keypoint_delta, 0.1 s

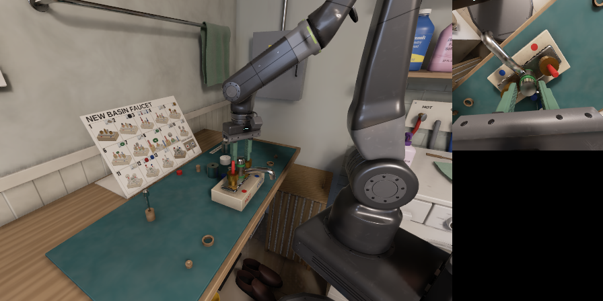R 46 304 597, 0 100 0, -89 0 -45, 38. Base. Camera 441, 0 42 91, 100 0 0

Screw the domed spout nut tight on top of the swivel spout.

R500500500482500520517500478
